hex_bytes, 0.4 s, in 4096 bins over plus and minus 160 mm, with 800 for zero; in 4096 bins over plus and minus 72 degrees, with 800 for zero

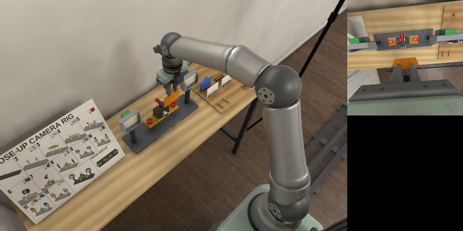R -1 775 668, -1 100 2, 74 -1 68, 23. Base. Camera 1060, 1 82 58, 100 -1 0

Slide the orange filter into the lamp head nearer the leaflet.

9433A66927FE7E5804DD1800800800
